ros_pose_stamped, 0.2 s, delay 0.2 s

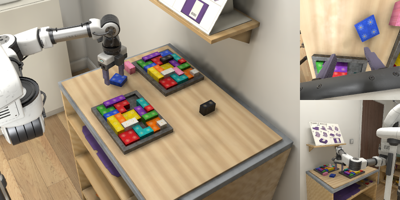R 644 237 92, 0 0 -100, 95 30 0, 69. Base. Camera 148 -792 953, 41 64 -65, 84 -54 0
pose: {position: {x: 0.6435, y: 0.2370, z: 0.0915}, orientation: {x: 0.590, y: 0.807, z: -0.001, w: 0.001}}
gripper: {position: 0.0690}
base: {forward: 0.0000, left: 0.0000, turn_left: 0.000}

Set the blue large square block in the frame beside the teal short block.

pose: {position: {x: 0.6768, y: 0.2965, z: 0.0761}, orientation: {x: 0.494, y: 0.870, z: 0.000, w: 0.001}}
base: {forward: -0.0003, left: 0.0002, turn_left: 0.000}
